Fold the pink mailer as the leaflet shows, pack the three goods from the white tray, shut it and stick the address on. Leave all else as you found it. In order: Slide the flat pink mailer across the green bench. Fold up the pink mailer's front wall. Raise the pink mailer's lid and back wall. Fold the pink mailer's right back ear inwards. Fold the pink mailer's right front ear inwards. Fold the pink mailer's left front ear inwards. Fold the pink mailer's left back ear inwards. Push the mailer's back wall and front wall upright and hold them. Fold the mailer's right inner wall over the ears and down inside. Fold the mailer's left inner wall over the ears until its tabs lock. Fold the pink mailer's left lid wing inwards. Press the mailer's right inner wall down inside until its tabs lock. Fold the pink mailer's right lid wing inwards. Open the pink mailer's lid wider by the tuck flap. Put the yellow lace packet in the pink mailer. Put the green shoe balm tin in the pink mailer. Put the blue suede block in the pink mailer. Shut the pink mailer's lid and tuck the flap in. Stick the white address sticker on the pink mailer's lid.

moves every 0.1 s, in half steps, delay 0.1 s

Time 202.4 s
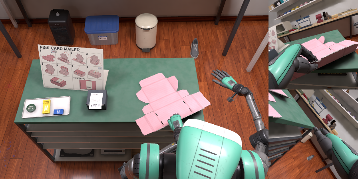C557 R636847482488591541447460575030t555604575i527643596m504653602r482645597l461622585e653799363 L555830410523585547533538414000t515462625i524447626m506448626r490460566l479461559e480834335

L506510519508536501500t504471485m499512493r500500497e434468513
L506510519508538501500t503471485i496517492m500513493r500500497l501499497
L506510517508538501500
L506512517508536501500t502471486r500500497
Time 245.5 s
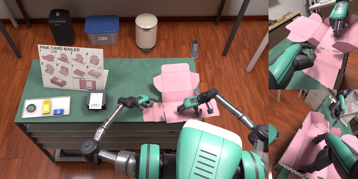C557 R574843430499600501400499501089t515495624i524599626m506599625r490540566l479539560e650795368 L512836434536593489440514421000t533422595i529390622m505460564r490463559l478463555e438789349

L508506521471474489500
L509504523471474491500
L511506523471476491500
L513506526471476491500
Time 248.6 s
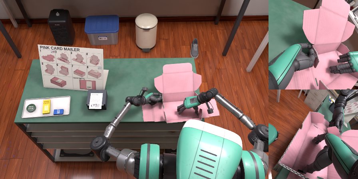C557 R573843430499600501400499501089t515495624i524599626m506598625r490540566l479539560e650795368 L533834441585544472488464407000t533422595i528389621m505460564r490463559l478463555e448801358

L499494474521506512500
L492512501528506517500
L484530530532506520500i501504501
L471536541532506520500i501503501
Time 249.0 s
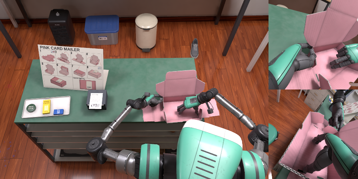C557 R574843430499600501400499501089t515495624i524599626m506599625r490540566l479539560e650795368 L532834438580555477487478403000t533422595i529389621m505460564r490463559l478463555e444798354

L460530536534504522500
L449526524534502522500i500499500
L448522518532502522500
L462516512520500514500
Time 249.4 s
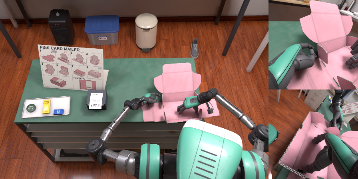C557 R574843430499600501400499501089t515495624i524599626m506599625r490540566l479539560e650795368 L524840444570571491487500401000t533422595i529391621m505460564r490463559l478463555e444798353

hold
L497504506
hold
hold
Lt500502503i499499500m500500501
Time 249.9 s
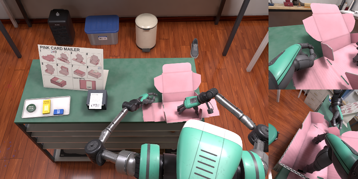C557 R574843430499600501400499501089t515495624i524599626m506599625r490540566l479539560e650795368 L521841445567574495487506401000t533422595i529390621m505460564r490463559l478463555e442797351

Lt500518518i498494496m500498514r500500505l500500501
Lt494558532i495487491m500479540r499494531l501503514
Lt486596517i493484488m499440549r496460554l498484543
Lt484591498i494486490m499420532r497422545l493440546
Lt488560483i497492493m499434507r498414515l490415517
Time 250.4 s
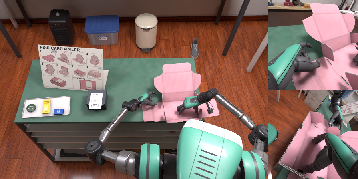C557 R574843430499600501400499501089t515495624i524599626m506599625r490540566l479539560e650795368 L521841445567574495487506401048t528473626i524378614m505442604r489458591l478466572e442797351

Lt495528484m499466494r499439493l493429489
Lt499511491m500484493r501474489l495464479
Lr501491495l500489490
Lr501497498l500495494
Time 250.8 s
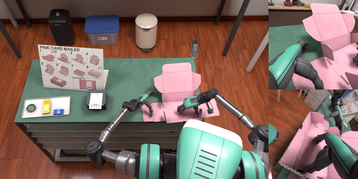C557 R574843430499600501400499501089t515495624i524599626m506599625r490540566l479539560e650795368 L521841445567574495487506401096t517535608i521371607m504375611r487372606l469379589e442797351

Rm497512500 Lm500498499
Lt498500499
Lt498500499
Le509522493
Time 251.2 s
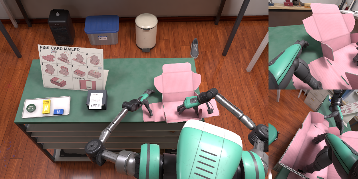C557 R574843430499600501400499501089t515495624i524599626m506599625r490540566l479539560e650795368 L521841445567574495487506401096t516536607i521370607m504370608r488369604l469375584e442797351

L500502504e517538488
Rt499500500 L502504504e522544486
Le524542487
hold
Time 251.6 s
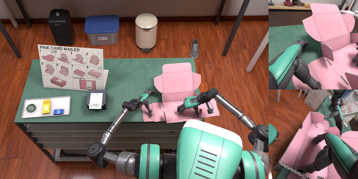C557 R574843430499600501400499501089t515495624i524599626m506599625r490540566l479539560e650795368 L521841445567574495487506401096t515536606i521370607m504370608r488369604l469375584e445803349

L498504504e509516495
hold
hold
hold
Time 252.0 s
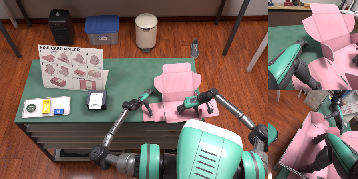C557 R574843430499600501400499501089t515495624i524599626m506599625r490540566l479539560e650795368 L521841445567574495487505401096t515536606i521370607m504370608r488369604l469375584e447807348

hold
L515508496502502496500
Rm497511501 L534514486503502494500
L547518479503502494500
L548516483503500494500
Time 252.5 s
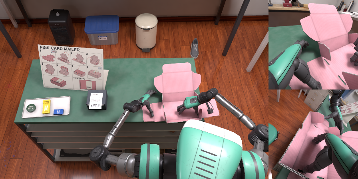C557 R574843430499600501400499501089t515495624i524599626m506599625r490540566l479539560e650795368 L524842444568573496486507401096t515536606i521370607m504370608r488369604l469375584e448808347

L545512491503500494500
L543506497501500494500
L529498491498500496500
L512490481498500496500
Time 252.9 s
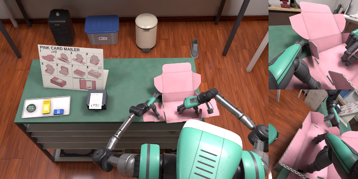C557 R574843430499600501400499501089t515495624i524599626m506599625r490540566l479539560e650795368 L533844441571571497487509401096t515537606i521370607m504370608r488369604l469375584e451812346

L503486474498500496500
L503486474499502494500i501501501
L505492474499502490500i501501502
L507496475502500486500
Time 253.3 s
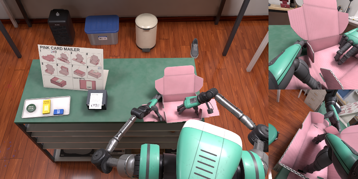C557 R573843430499600501400499501089t515495624i524599626m506599625r490540566l479539560e650795368 L535841436573568497487509401096t515537606i520370606m504370608r488369604l469375584e449811344

L512500481503490488500
L519502490503482490500i502502502
L525502497503476492500i503503502
L524500499503474490500
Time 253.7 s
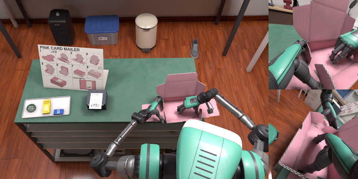C557 R573843430499600501400499501089t515495624i524599626m506598625r490540566l479539560e650795368 L537840432578562503495511401096t515537606i519367605m504370608r488369604l469375584e448813338

R500528500497502490500 L516496498502484480500i505506504
L512492499499496470500t503500501i505506505
L510492503500502464500t506500501
Rm498509501 L510490503498504464500t508500501
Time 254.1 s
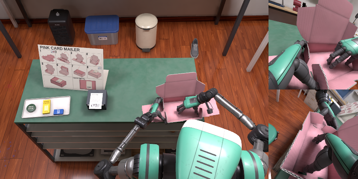C557 R573843430499600502400499501091t515495624i524599626m505601625r490540566l479539560e650795368 L540839432585552511507510401096t510536606i520369606m504370608r488369604l469375584e452818333

Rt501504501m500500501 L506490503497504470500i505505504e468458531
Rt501510502i499497501m501492501r500500498l500501498 L501492508497500477500t510500500e488480519
Rt501517502i499493501m501487501r500500497l500500497 L503494510496500481500t509500500e515518494
Rt501523502i499491501m501485501 L503494510497502477500t510500500e541550475
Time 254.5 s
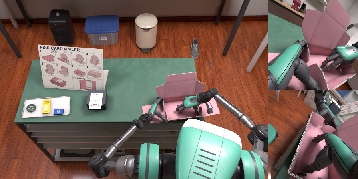C557 R573843431499600502400499502093t515494624i524598626m505605624r490540566l479539559e650795368 L541837432594533508506507400096t511536606i522371608m504370608r488369604l469375584e446811337

Rr500500497l501500497 L505492511495504473500t508499501i501503502r500501501l501501501e558564466
Rt501516501r500500497 L505492509497502475500t502498502i498501500r500506505l502504505e551550474
Rt501509501i500494501m500492502l501501498 L503496506498500486500t499496504i498501501m500501501r500507506l502505505e530526487
Rt501503500i500496500m500495501r500500497l500500498 L504498504499500494500t499495504i498501501m500502501l501503503
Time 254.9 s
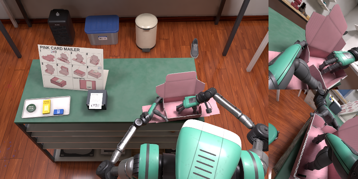C557 R572843430501600501400501502079t514504626i523596626m506599624r490540562l479539556e649795369 L541835433598517505504504400096t516537605i523374610m504370608r488370605l470377586e456822332

Rt501499500i500498500m500496501l500500498 L504500504498500496500t500495504
Rt501497499i500499500m500497501r500500497l500500498 Lt501495504i499503502r500502501l500500501
Rt501495499i500500501r499501499l500501499 L506502505500498496500m500501501r500501501
Rt501494499i500501500m500498501l500501501
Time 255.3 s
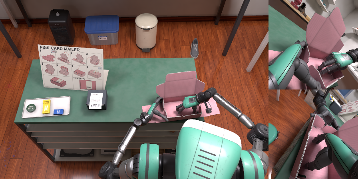C557 R572843430501600501400501502078t514504626i523596626m506598624r491540559l479540553e649794369 L540834433599513505504504400096t514535608i521374610m504371609r488376610l471380589e458824331

Rm500499501r499501502l500500502 L506502503498498496500
Rt500495500r500500503l500500503 L506506503i501502501
Ri500501500r500500503l500499503 L506508505
Rr500500503 L506512505
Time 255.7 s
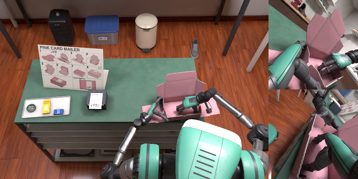C557 R572843430500600501400500502083t515500625i523597626m506599624r490541560l479540555e649795368 L540834433599510505505504400096t514534608i521375611m504372610r488377611l471381590e460825330

Rl501499502 L506514505t500496502
Rt500498499r500500502 L506514503i499501500
hold
Rt501500500
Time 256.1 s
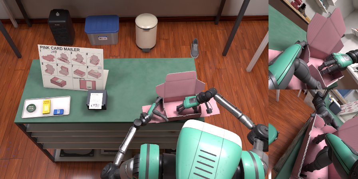C557 R573843430500600501400500502086t514498625i523597626m506600624r490541564l479539557e649795368 L540835433599511505505504400096t515535608i522375611m504372610r488377611l471381590e460825330

Rt501499500r500500499 L506512505t498496503l500501501
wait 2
Rm501498501r500500501
R506522499t501498500
R506506499t500497500i501501500m501499501l500500501 Lt497496502
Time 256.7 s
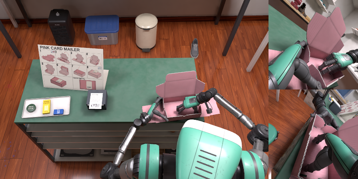C557 R573843430500600501400500502086t515498625i523597626m506600624r490541564l479539558e649795368 L541835433599512505504504400096t515535608i521375610m504372610r488377611l472381591e460825330

R504482498t500496500i501503500m501500502r500500501
R504442500497496494500t500496499m501500501r500500502l500500502 L506512503
R503408506498494496500t500502500i500497500m500495501 Li500501501
R509398509500492498500t500509500i500490500m500490500
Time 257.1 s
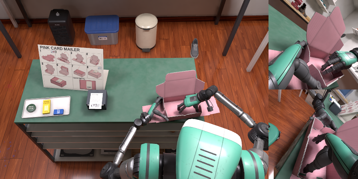C557 R574836430503600500400503500092t515494625i524600626m506600625r490540566l479539559e650793369 L541835433599512506505504400096t514534608i521375610m504372610r488377611l472382591e459825330

R519410510500496502500t500511500i500489500m500488500 Li500502502
R541438515501510510500t500502500i500501500m500499500e532478486
R560468517502522518500t501513500i499496500m500494499r500500498l500500498e550494463 Lt499498502
R574488519501528524500t500502500i500498500m500498500r500499500l501500500e560506448
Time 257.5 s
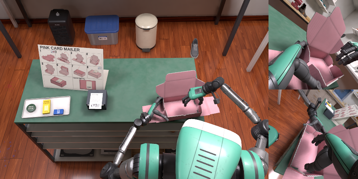C557 R579820432499600501400499503076t515502625i524593626m506591626r490541566l479539560e652786370 L541835433599512506505504400096t514534608i522374610m504372610r488377611l472381591e460825330

R578494519501530524500i500498499 Lr500501501
R578496519501530524500t500498499m500499500r500500501l500500501 Lt498497502i500503502m500501501r500502501l500501501
R572496522503530523500t500511499i500497500m500494499r500501498l500500499
R558506535505528523500t500499500i500498500m500501500r500501500l500501500 Li500504502
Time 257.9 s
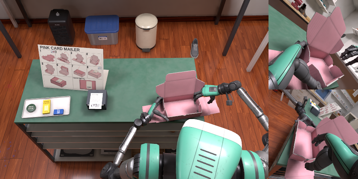C557 R594818436482598505404481523068t515507625i524590625m506588625r490540566l479539560e663788360 L541835433599512506505504400096t514534609i522375611m504373610r488378612l472382591e460825330

R543516547507528523500t500497500m500502500l501500500
R528526556507526525500r500500501l500500501 L504512500498502496500m500501500r500500501
R517528560509526523500 Lt499496502
R507528559506520515500
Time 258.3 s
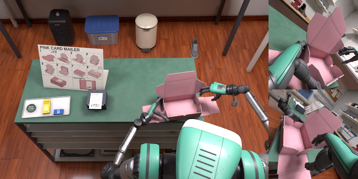C557 R602821445468593514415464539068t515506625i524588625m506588625r490541566l479539560e666792354 L541835433599512505505504400096t514533609i522377611m504374611r488378612l472382591e460825330

R499524558503514506500 Li500501502
R493522558502510502500 Lt500498502i499502502
R499518546t500497500i500503500m499503500 Li499504503
R526504501502492500500t500491500i500509500m499511500e502496500 Lt500499501i500506504
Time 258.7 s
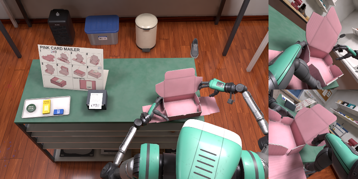C557 R601825457464591520421459546068t515505624i524588625m507588625r490541566l479539560e661796358 L541835433599512506505504400096t514532610i521373610m504374611r488378613l472382591e460825330

R557490458502480502500t500497500i500503500m499506501e529490473
R578488436503474506500t500494500i500505500m499510500 Li500505503
R584498437503474508500t500492500i500508500m500510500 Lt499498501m500500501r500501500l500501501
R589516448503476512500t500488499m500511500
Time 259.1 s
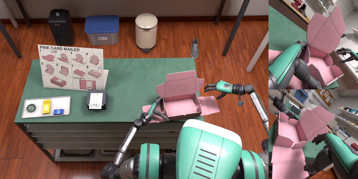C557 R613824449459590517417456534083t515499625i524595626m506598626r490541566l479539560e664795355 L541835433599512506505505400096t514533610i522376612m504374611r488378613l472382592e460825330

R591532458502478514500m501506500
R593542464502478516500i500504499
R590546466502480516500
R576556470504490519500t500499500 Ll499500500
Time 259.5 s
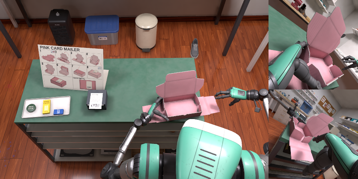C557 R630830440448585513418447521096t515489623i524604625m506606626r490541566l479539560e666797351 L541835433599512506505505400096t514533609i522376612m504374612r488379613l472383592e460825330

R557568474504504519500
R535578480506516519500e497530477 Lm500501500
R518574486504522519500e497532470
R507548493503516512500e499522478 Lt500498501
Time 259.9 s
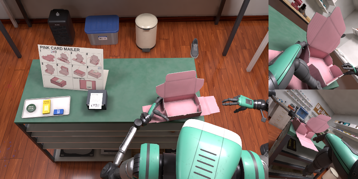C557 R640843435439577519427436522096t515488623i524605625m507606626r490541566l479539560e664801350 L541835433599512506505505400096t514533609i522376612m504375612r488379613l472383592e460825330

Re497508490
hold
R500500500498500498500
R500502500
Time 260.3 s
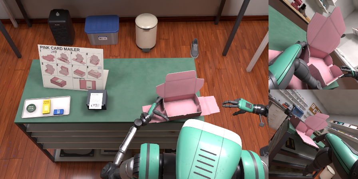C557 R641847435437574523430433525096t515488623i524605625m507606626r490541566l479539560e663804347 L541835433599512506505505400096t514533609i522376612m504375612r488379613l472383592e460825330

hold
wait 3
R500498500
hold
R500500500
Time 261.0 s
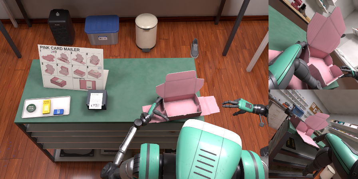C557 R641847435437575522430433525096t515488623i524605625m507606625r490541566l479539560e664804347 L541835433599512506505505400096t514533609i522376612m504375612r488379613l472383592e460825330

hold
Ll498501501
hold
R498518504502506502500
R491546505503516506500 Ll499500500
R483564506503518508500
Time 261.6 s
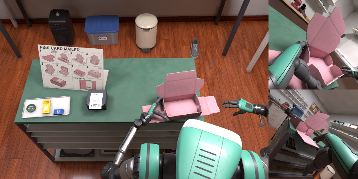C557 R641847435437574524430433526096t515488623i524605625m507606625r490541566l479539560e664804346 L541835433599512506505505400096t514533609i521376612m504375612r488379613l472383593e460825330

R475560505501516506500
R465542506502506504500
R458520501502496502500 Li501504502
R457492503500488500500
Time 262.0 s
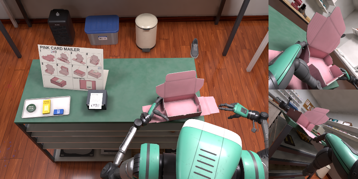C557 R637859436437571531437429532096t515488623i523602626m507606625r490541566l479539560e660810344 L541835433599512506505505400096t514533609i521376612m504375612r488379613l472383593e460825330

R467464504500482498500t500502501i503508498 Lt500498502
R485446508500480498500t500504501i501501500m500499500
R491440509498480498500t500508502i500496501m500496500r500500499l500500498
R485442510498478496500t500510503i500494502m500494501r500500497
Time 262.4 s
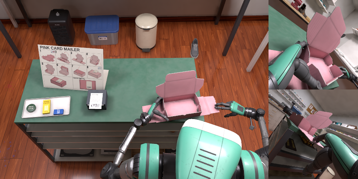C557 R630853436434571525434429524096t515490624i524605625m507606625r490541566l479539560e659809347 L541835433599512506505505400096t514532610i522377612m504375612r488379613l472383592e460825330

R481442510498476496500t500510502i500495501m500494500l501500497
R473444509499474494500t500502500i500500499m500497500r500500501l500500501e495468542
R471444509499474494500t500498499i500495499m500497500
R465448508499474492500i500499499m500496500l500500502
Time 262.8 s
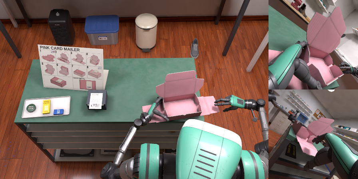C557 R626841437433573513428432514085t515499626i523597627m507600626r490540564l479539558e658804354 L541835433599512506505505400096t514533610i522377612m504375612r488379613l472383592e460825330

R461452508499474490500t500499499i500497499 Li500504503
R453452507500476486500t500506499i500497500m500491500
R445452506498476482500t500507499i500496500m500496500
R439458501500482486500t500503499i500495500m500496499
